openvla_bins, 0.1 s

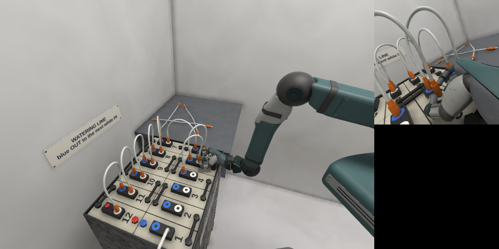R 45 168 826, -92 37 11, -17 -65 74, 13, tips 18 27 106, 18 66 108, 6 44 65. Base. Camera 1479, -1 -84 -54

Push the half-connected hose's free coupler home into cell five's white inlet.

128 128 128 128 128 128 44 127 130 128 128 127 128 128 128 129 128 128 128
